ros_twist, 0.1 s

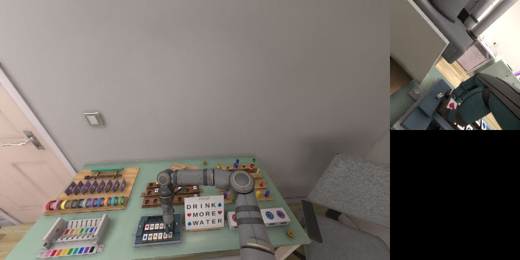R 307 234 53, 0 0 -100, -100 2 0, 17, tips 12 24 104, 17 53 106, 4 54 105. Base. Camera 29 151 724, 84 -8 -53, -9 -100 0

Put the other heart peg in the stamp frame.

twist: {linear: {x: 0.000, y: 0.004, z: -0.021}, angular: {x: 0.00, y: 0.00, z: 0.00}}
gripper: {position: 0.002}
thumb: {thumb_x: 0.000, thumb_y: 0.000, thumb_z: 0.000}
index: {index_x: 0.000, index_y: 0.000, index_z: 0.000}
middle: {middle_x: 0.000, middle_y: 0.000, middle_z: 0.000}
cmd_vel: {linear: {x: 0.000, y: 0.000}, angular: {z: 0.00}}
